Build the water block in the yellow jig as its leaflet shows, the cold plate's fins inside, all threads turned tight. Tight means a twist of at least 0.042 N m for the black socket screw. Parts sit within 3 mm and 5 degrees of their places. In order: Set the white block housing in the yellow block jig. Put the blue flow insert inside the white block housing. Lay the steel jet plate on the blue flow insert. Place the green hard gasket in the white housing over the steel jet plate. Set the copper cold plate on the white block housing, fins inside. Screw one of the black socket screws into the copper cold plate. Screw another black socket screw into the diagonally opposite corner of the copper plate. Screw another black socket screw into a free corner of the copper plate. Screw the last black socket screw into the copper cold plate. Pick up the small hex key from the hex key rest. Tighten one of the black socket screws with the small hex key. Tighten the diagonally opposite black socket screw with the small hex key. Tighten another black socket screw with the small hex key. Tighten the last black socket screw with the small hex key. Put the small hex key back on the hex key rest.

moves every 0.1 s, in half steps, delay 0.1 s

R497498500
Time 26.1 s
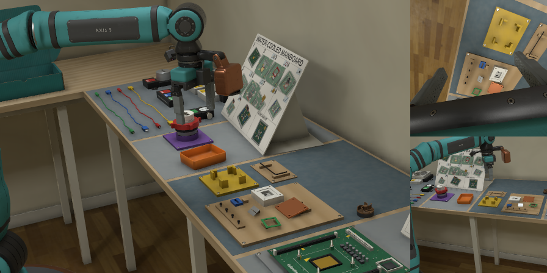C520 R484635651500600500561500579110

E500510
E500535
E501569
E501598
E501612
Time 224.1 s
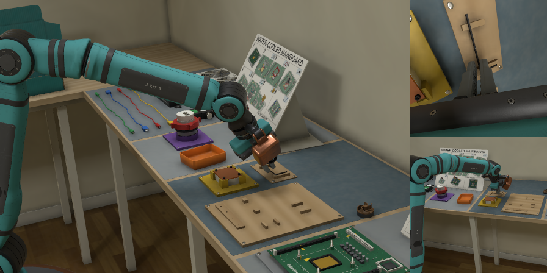C520 R529684672541590516583456534007

R506514502
R501508503
hold
hold
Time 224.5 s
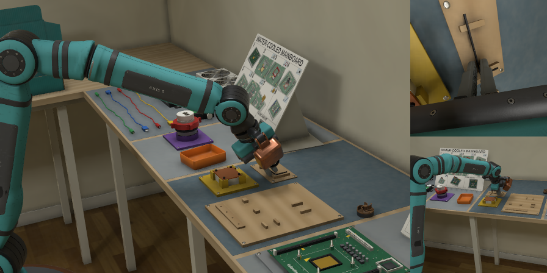C520 R531687672540590517584456533007

hold
R498496499500500500492
hold
hold
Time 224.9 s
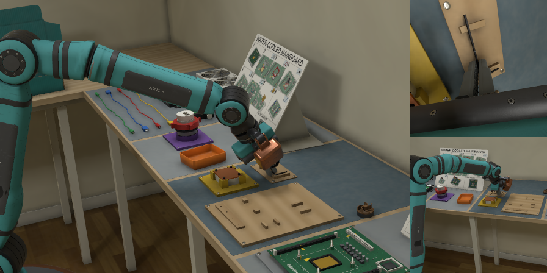C520 R531687672540590517584456533002

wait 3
R498478499
R496460499498498499500
R490442492496484500500
R481438484490468503500
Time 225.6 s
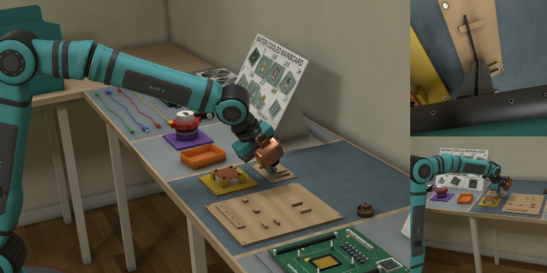C520 R531685672540590517584456533002

R468454472482442506500
R457474460475420510500
R451492453472404512500
R447500448469398514500
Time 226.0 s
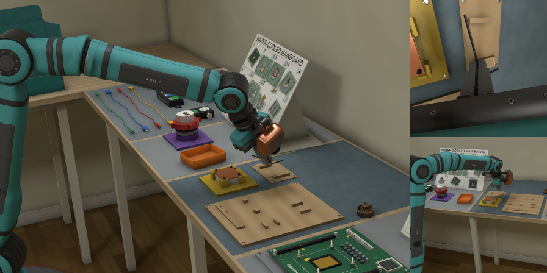C520 R527678669534592518574462556002

R446502446469396514500
R445502443468396514500
R445502441469396515500
R446502441469396514500
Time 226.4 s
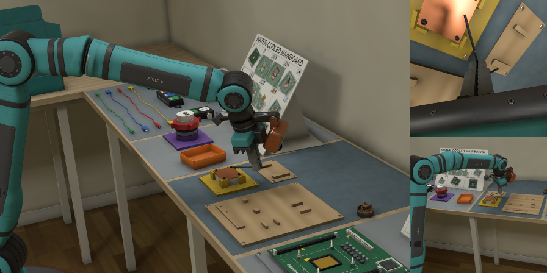C520 R519678661517597517534478591002

R446502442470398515500
R450504448471404512500
R460510468479428511500
R471514490487456506500
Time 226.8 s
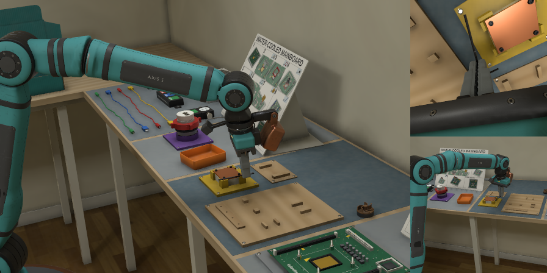C520 R511679652503600506481495598002

R483506509
R487494517
R489482522
R488478523
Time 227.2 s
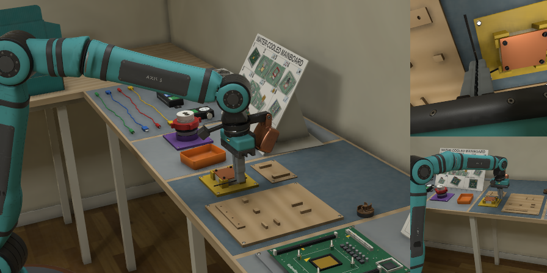C520 R508681651500600500463500593002

R486480529
R486482529
R488476523
R491468518
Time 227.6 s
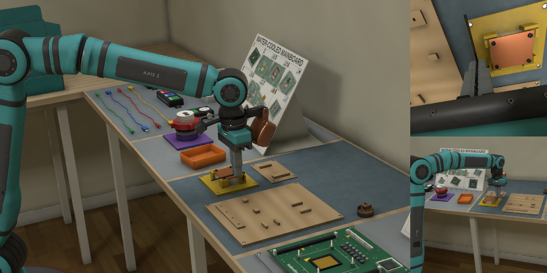C520 R506678656500600500463500593002

R488462514502502501500
R483462515503502503500
R477470519505502504500
R474480522505502504500
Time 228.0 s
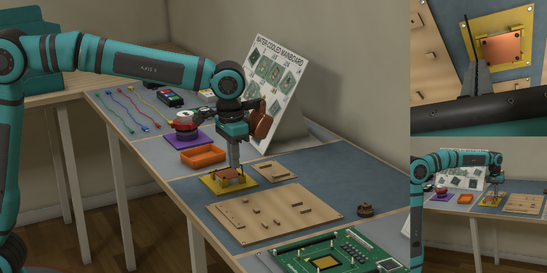C520 R505673658500600501463499593002

R480488518
hold
R494496504
hold
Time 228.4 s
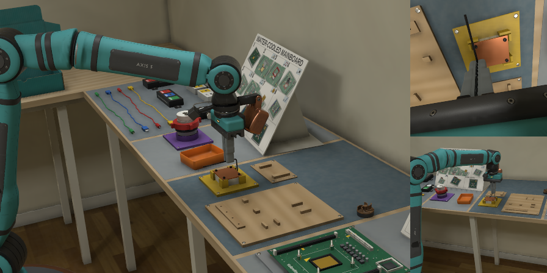C520 R502671661498600503464497593002

hold
R502504501500500504500
R506510502502502507500
R507512503
hold
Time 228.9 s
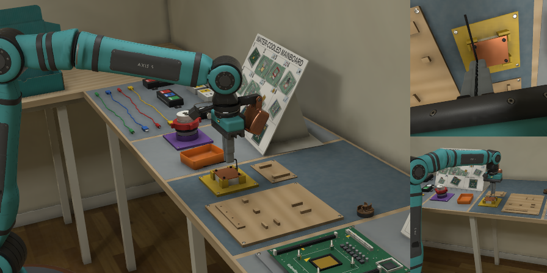C520 R502672661496600503464496593002

hold
hold
R498498499500504500500
R498500499500512500500
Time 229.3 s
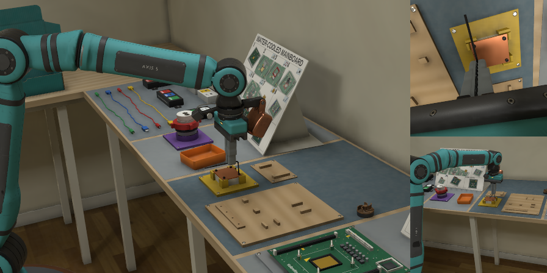C520 R503673661495600504465495594002

R497502501500522500500
R496502505500530500500
R496502505500532500500
R496500505500532500500
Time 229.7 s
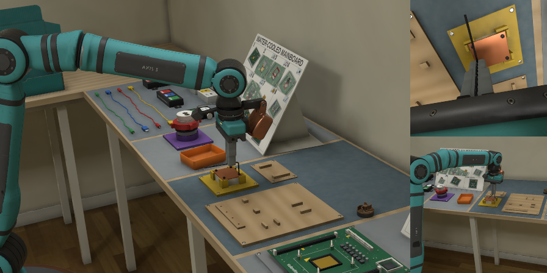C520 R503674662495600504478495597002

R495498503500522500500
hold
hold
R496498499500502500500
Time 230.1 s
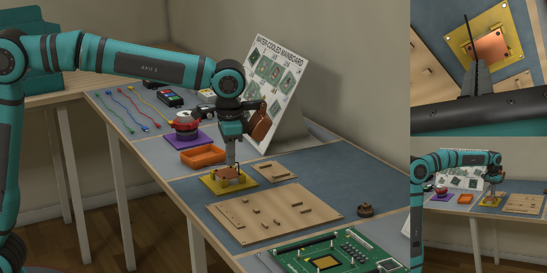C520 R503674662496600505488495599002

hold
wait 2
R498498502500512500500
R498498504500524500500
R497498506500538500500
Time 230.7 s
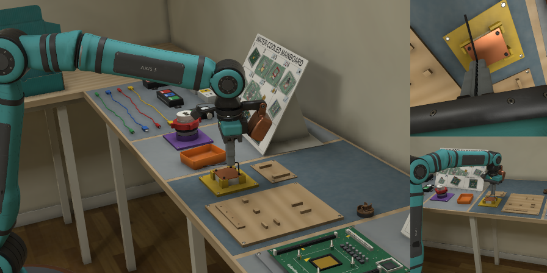C520 R503674662496600505491495599002

R497498508500542500500
R498498508500546500500
R498496508500546500500
R499496508500544502500
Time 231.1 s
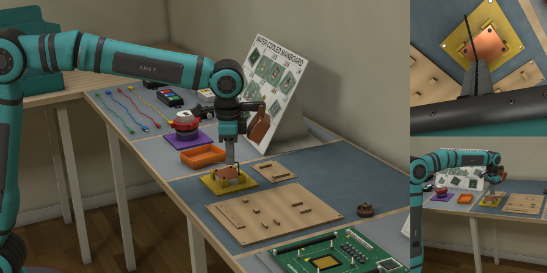C520 R503674663497600506512495599002

R499496506500538502500
R499496504500528502500
hold
hold
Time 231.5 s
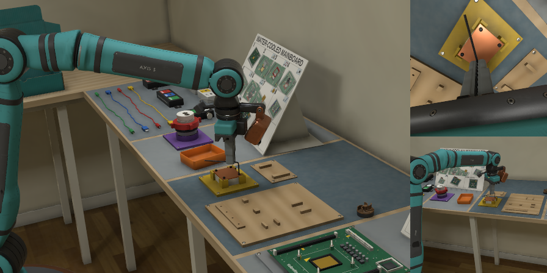C520 R503674664498600506532495595002

hold
hold
R497496497500488500500
R496496495500476500500
R496496495500470500500
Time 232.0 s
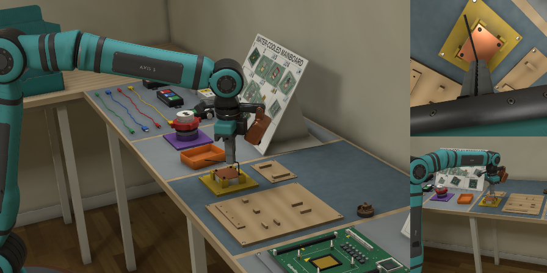C520 R503674664498600506532495595002

R496494495500470500500
R497490497
R496484499500486500500
R486478502500484500500
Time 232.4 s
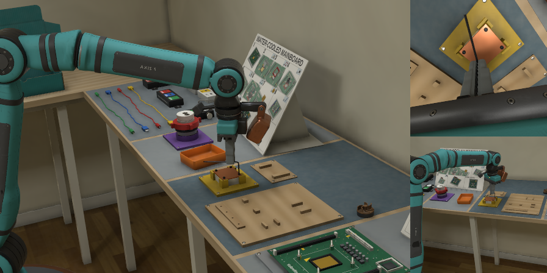C520 R503673664497600506517495598002

R473476508500476500500
R458480514500462500500
R446488520500450500500
R437494522500444500500
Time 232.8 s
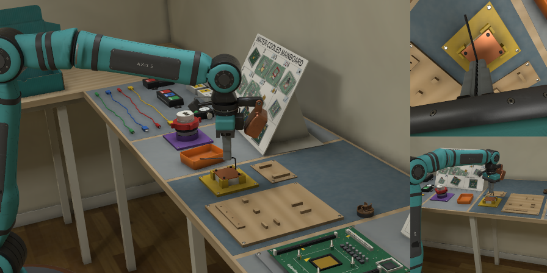C520 R500670664496600505506495600002

R436496523502442500500
R440500520502446500500
R449504515502454500500
R465506510500468500500
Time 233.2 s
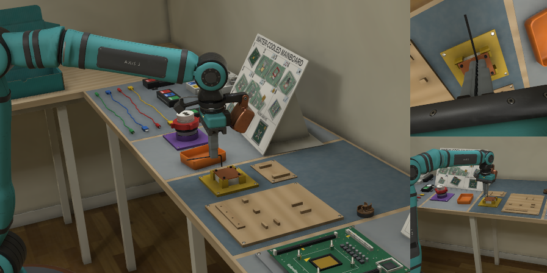C520 R490670668495600504472495596002

hold
hold
R497496501
hold
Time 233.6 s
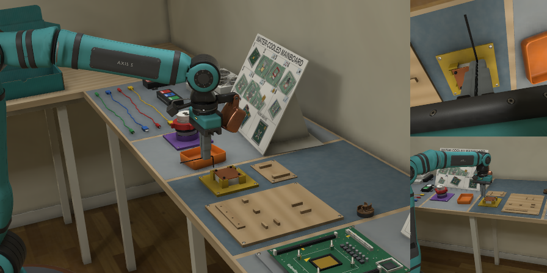C520 R487671669494600503462495592002

hold
hold
R504504502
R507510503499502497500
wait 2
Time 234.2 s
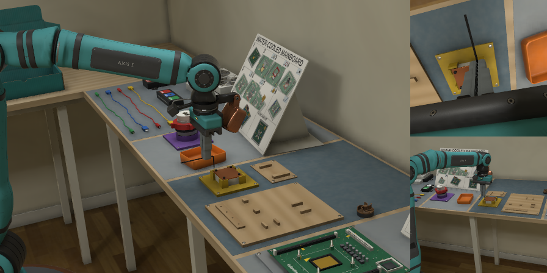C520 R487672669494600503462495592002

R499498502498500499500
hold
R498498499
hold
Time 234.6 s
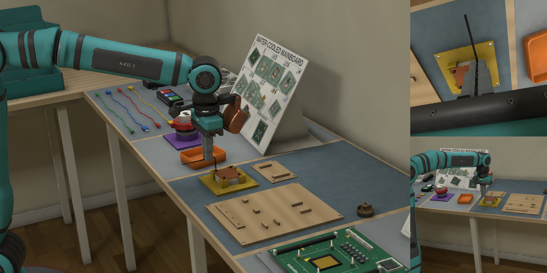C520 R488673670495600502463496593002

R496500499500502500500
R496502500500508500500
R497504503500518500500
R497504503500526500500
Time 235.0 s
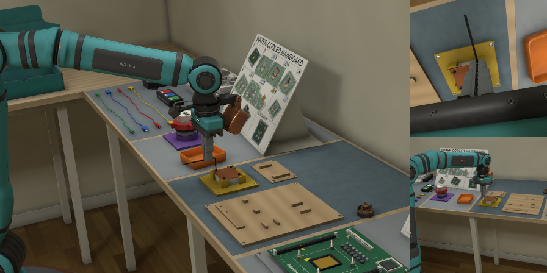C520 R488673670495600502464496593002

R496502505500532500500
R496502505500534500500
R495498505500528500500
R495498503500518500500
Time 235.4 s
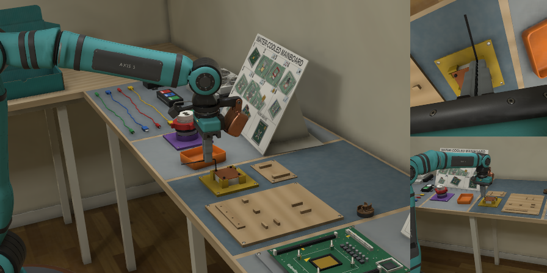C520 R488674670495600503478496597002

hold
hold
hold
R498498502500514500500
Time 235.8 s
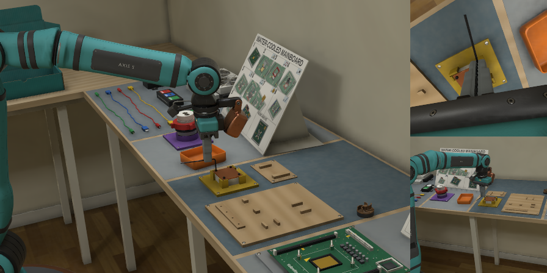C520 R488674671496600503485496599002

R497498504500526500500
R497498506500538500500
R497498506500544502500
R498498506500546502500
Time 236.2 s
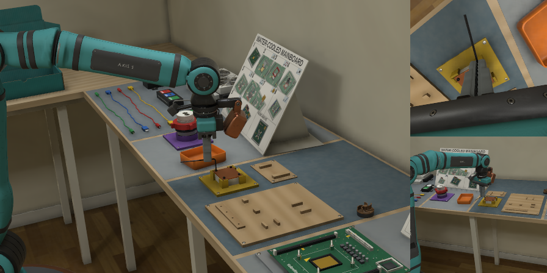C520 R488674672497600504498496600002

R498498506500546502500
R498498506500544500500
R499498506500540500500
R499498504500528500500
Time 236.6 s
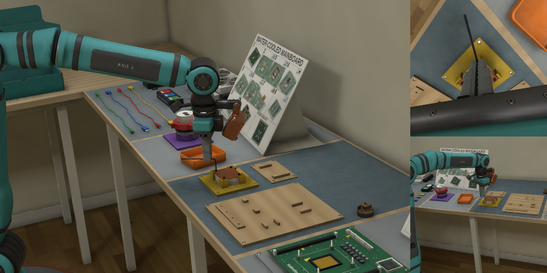C520 R488674673497600505522496598002

hold
hold
hold
hold
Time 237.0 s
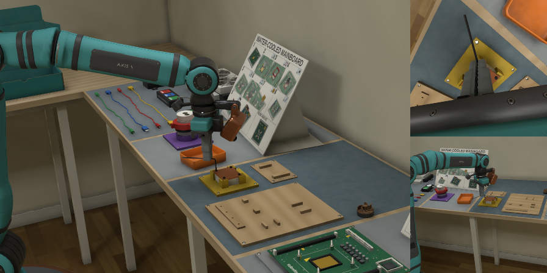C520 R488674673498600505530496595002

R497498497501488502500
R496498495500476500500
R496496493500468500500
R496494493500470500500
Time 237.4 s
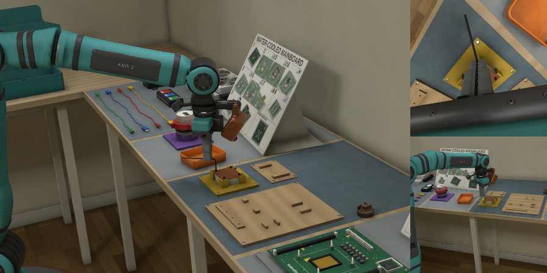C520 R488674673497600505524496597002

R497490495
R498484498500488500500
R504478499500484500500
R510476501500474500500
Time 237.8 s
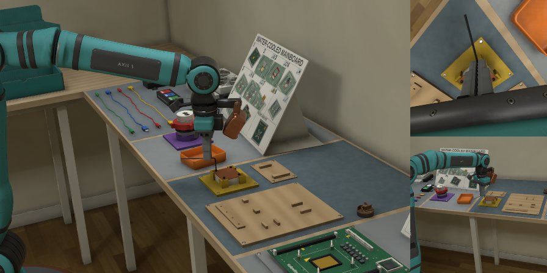C520 R488673672496600505513496599002

R520480502500460500500
R528488502500450500500
R532494503500442500500
R534498504500440500500
